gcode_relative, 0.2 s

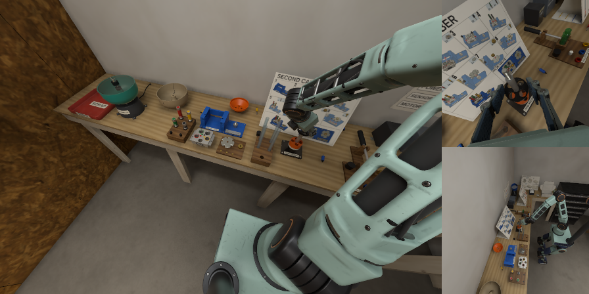R 538 -65 178, 48 -44 -76, -67 -74 0, 58. Base. Camera -12 158 678, 54 18 -82, 32 -95 0

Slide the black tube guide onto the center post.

G91 G1 X0.8 Y0.2 Z-0.4 A-0.2 B0.2 C0.1 S81.6
